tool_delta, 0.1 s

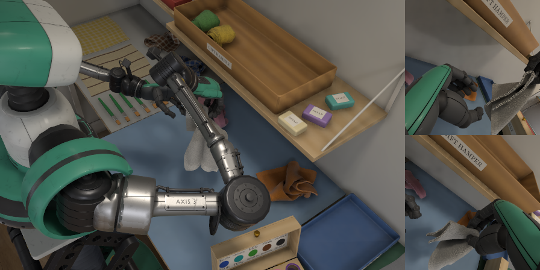R 9 732 743, 1 100 0, 82 -1 57, 1, tips 12 40 123, 21 56 125, 4 58 125, -13 52 122, -28 54 109. L -63 826 832, 54 25 -80, -83 0 -56, 31, tips 15 -24 124, 21 -70 125, 4 -70 125, -12 -71 122, -28 -73 109. Base. Camera 1092, 1 75 67, 100 -1 0

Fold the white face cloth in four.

R500500500500500500499t505514495i499492497m501496499r500500499l500500500 L502501512500501499499t500500500i500500500m500500500r500500500l500500500
